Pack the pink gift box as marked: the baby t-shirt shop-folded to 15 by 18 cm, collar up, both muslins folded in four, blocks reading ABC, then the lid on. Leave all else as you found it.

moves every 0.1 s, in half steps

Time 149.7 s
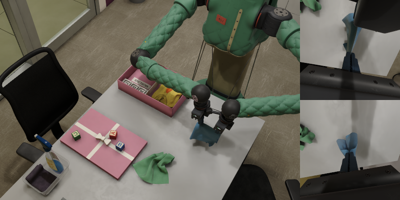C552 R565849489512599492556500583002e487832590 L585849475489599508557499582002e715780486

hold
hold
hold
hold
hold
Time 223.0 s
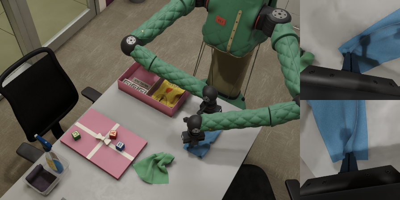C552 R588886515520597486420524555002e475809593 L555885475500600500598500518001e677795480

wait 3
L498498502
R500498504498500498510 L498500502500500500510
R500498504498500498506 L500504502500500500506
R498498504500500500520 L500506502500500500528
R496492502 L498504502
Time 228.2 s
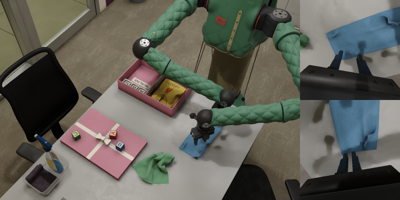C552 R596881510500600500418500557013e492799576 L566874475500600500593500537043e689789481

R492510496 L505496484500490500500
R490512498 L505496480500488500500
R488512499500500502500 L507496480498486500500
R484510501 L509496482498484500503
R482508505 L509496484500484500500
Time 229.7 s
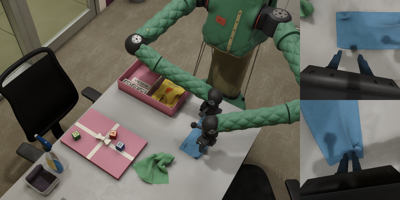C552 R582886517499600500418500557013e482800585 L571874466500600500574500567049e693788481

R483498521 L506498502500492500500
R481498521 L506496502500492500500
R481496519 L506496504500490500500
R483490515500504500500 L504496504500490500500
R485484513500506500503 L504496504500492500500
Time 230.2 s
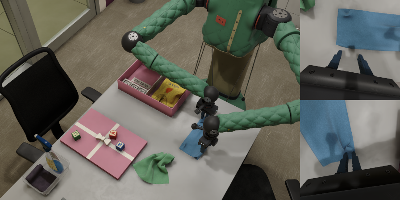C552 R577885521499600500419500558013e477799589 L572874466500600500568500574049e695788481

R488484509500508500500 L504496506500494500500
R492486506500508500500 L504496506
R494488504 L502496504500498500500
R496492502500502500500
hold
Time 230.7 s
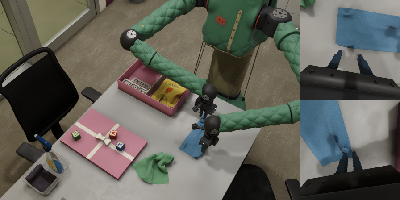C552 R576883522499600500421499562016e475798591 L573874466500600500566500575049e696788482

hold
R500496504
hold
L502496504
R498496502500502500500
R496494500500506500503
R494488498500512498500 L502498504500498500500
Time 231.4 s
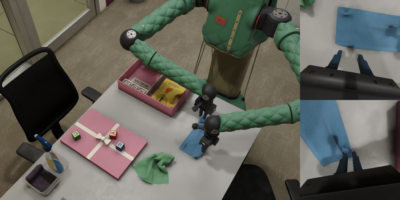C552 R575882522499600500423499564016e475798592 L574874466500600500566500575049e696788482

R490484498500518498506 L504498504
R486482499500522498500 L506496506500498500500
R484482497500528498504 L506496508500496502500
R486484493498530498500 L506496508
R488486491498530498500 L506496508500498500500
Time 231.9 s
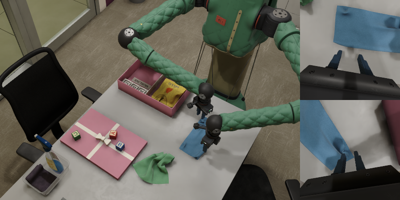C552 R571878520501600499441501581026e472797594 L575874467499600501564500577049e698789482

R488490491500530498500e498502502 L506496508500498500500
R488492491500530498505 L504498508500498502497
R489494488500530498500 L504498510500498502500
R489494488500530498503 L504498510502498502500
R487494489500532498500 L504498510
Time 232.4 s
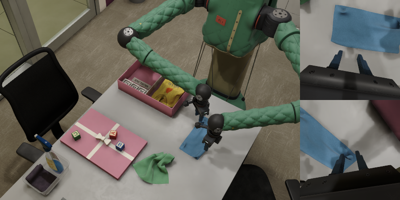C552 R568877516503600499467502594034e471797596 L577874469497600502562500578046e701789482

R487494489498530498500 L506500510500498500500
R489496486498530498500 L506500510500498502500
R489496486500530498505 L507500512502498502500
R489496486500530498500 L507498512
R487496487500532498500 L507500514500498502500
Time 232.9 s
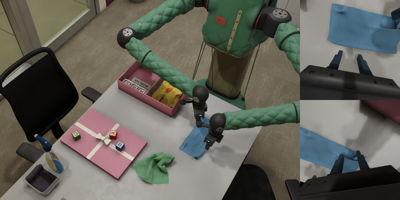C552 R565877512504600497496503600039e471799597 L579874471496600502561501579046e703790483

R489498484500530498500 L507500516500498502500
R489500484500530498505 L509500518502496500500
R489500482500530498500e506508494 L509502520502496500500
R489502480500530498500 L509504522500498502500
R491504480500530498500 L509506524500498502500
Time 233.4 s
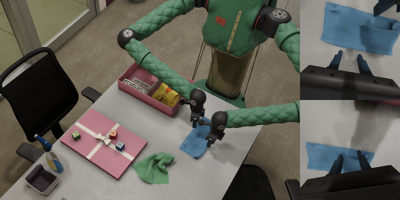C552 R562878506505600497525502597044e471800596 L581876476494600503559501581046e706791484

R491506480500530496500 L507506526502498502500
R491508480500530496500 L505510528
R489510480502530498500 L505512526e494506498
R491514482502526498500 L505516524
R495516486500520498500 L503516520500500502500
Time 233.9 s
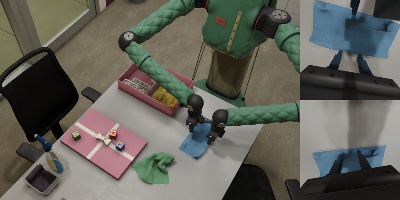C552 R560881501507600496549500587044e472805595 L583880482494600504558500581046e708793484

R498512492498512500500 L501512514
R500506498500508500500 L500506510
R498502500
L500498504
R500498502
hold
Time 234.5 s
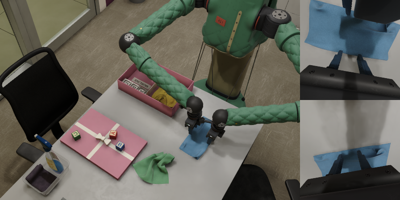C552 R560883499507600496554500584044e473806595 L583882483493600504558501581046e709794484

hold
L500498502
R500498502 L498500504
R500502502 L498502504
R498504504 L498504504502498500500
R498504504498500500500 L498508504
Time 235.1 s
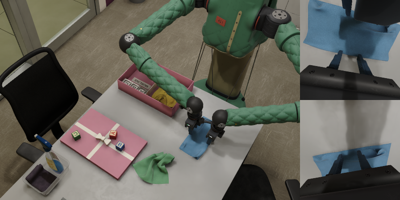C552 R560884499507600496554500584044e473807595 L582883484493600505558500582046e708795484

R500506502 L498510502
R500508502 L498510502
R500508502 L496508504
R498506502 L496506504500500500497
R498502502 L498506504
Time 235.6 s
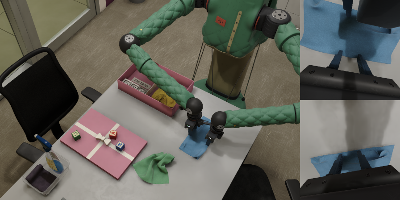C552 R560887499507600495554500584044e473808595 L582887484493600505557500582046e707796484

R500500502
L500500504500500500490
R500498504
L500498502500500500510
hold
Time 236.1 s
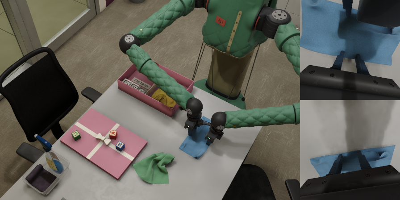C552 R560887500507600495554500584044e473809595 L582888484493600506557500582035e707797484

hold
R500496502500498500500
hold
hold
hold
R500500502 L498498502
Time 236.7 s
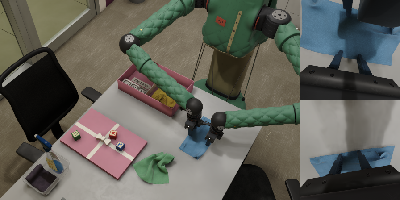C552 R560887499507600495553500585044e473809595 L582888484493600506557500582045e707797484

R500504502 L498502502
R500506502 L498506504
R500506502 L500506504
R500508502 L500508504
hold
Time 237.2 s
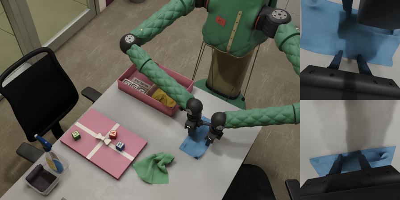C552 R560888499507600495553501585044e473809595 L582888484493600505557500582045e707797484

hold
hold
R500506502 L500506502
hold
R500506502500500498497 L500506502500500500496
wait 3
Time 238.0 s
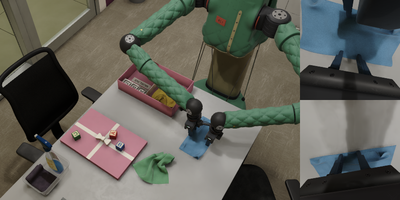C552 R560888499507600495553501585041e473809595 L581888484493600505557500582041e706797484

R500506504500500500497 L502504504500500500496
hold
hold
L500506504
R500506504500500500497 L500506504500500500497
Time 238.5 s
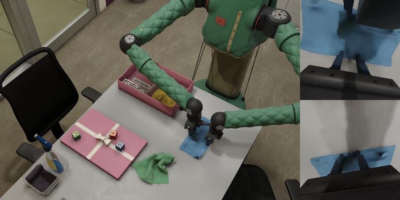C552 R560888499507600494553501585035e473809595 L581888484493600505557500582035e707797484

hold
hold
hold
R500506504502500498496 L500506502500500500496
hold
R502506504500500500500
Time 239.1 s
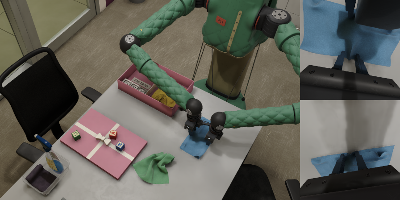C552 R560888499507600495553501585032e473809595 L581888484493600505557500582031e706797484

hold
R500508504500500500497 L502504502500500500497
hold
R500506504 L500506502
hold
R500506504502500498496 L500506504500500500497
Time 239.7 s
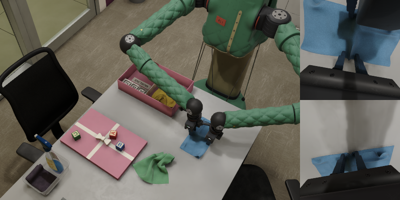C552 R560888499507600494553501585025e473809595 L581888484493600505557500582026e706797484

L500506504500500500497
hold
R500508506500500500500
R500508506500500500497 L500506502500500500496
R500508504500500500506
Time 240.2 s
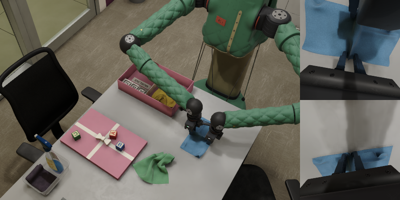C552 R560888499507600494553501585022e473809595 L581888484493600505557500582022e706797484

R500506504500500498490
hold
R502508504502500500506 L500506504500500500496
hold
hold
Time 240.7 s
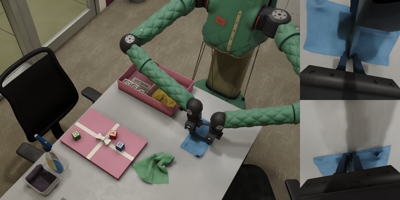C552 R560888499507600495553501585019e473809595 L581888484493600505557500582018e706797484

R500506504
R500506504500500498496 L500506502502500500497
hold
hold
R500508504 L502506504
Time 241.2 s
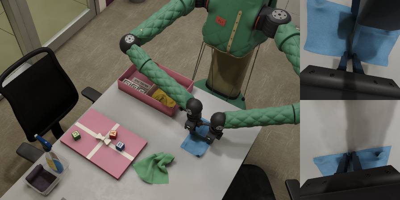C552 R560888499507600494553501585015e473810595 L581888484493600505557500582016e706797484

R500508504500500500497 L502506504500500500496
hold
hold
hold
R500506504502500500494 L500506502500500500494
R500506504502500500494 L500506502500500500494
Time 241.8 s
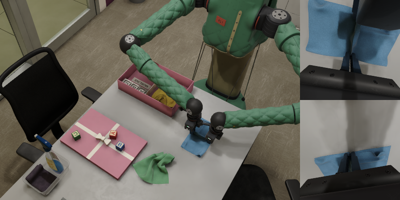C552 R560888499507600494553501585010e473809595 L581888484493600505557500582005e707797484

R502506504500500498495 L502506504
R500508506500500498495
R500508506500500500495
hold
R500506504
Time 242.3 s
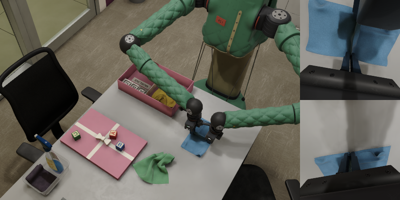C552 R560888499507600494553502585009e473809595 L581888484493600505557500582005e707797484

R500506504502500498500
hold
R500508504
hold
hold
hold
L500508504
hold
hold
L502506504
hold
hold
R502506504
hold
hold
R500508504
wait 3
R500506504
hold
